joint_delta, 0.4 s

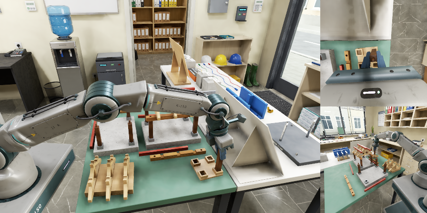R joints -6 61 10 44 -8 62 -6, 799 143 103, 24 9 -97, 34 -94 0, 17. Torso joints 525. Base. Camera 606 -452 637, -6 87 -49, 100 7 0

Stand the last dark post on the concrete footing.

R502470501516502514501483 B500500500
